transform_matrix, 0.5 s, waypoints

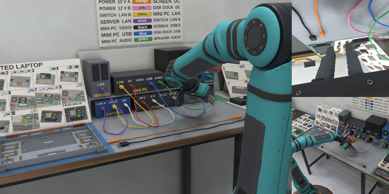R 545 -249 91, 16 -77 -61, 98 20 1, 20. Camera -426 499 415, 88 -42 -24, -44 -90 -4
matrix: -0.120 0.979 0.163 0.545 0.601 0.202 -0.773 -0.249 -0.790 0.005 -0.613 0.091; gripper: 0.020

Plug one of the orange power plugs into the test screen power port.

matrix: 0.039 0.998 -0.048 0.511 0.628 -0.061 -0.776 -0.353 -0.777 0.000 -0.629 0.047
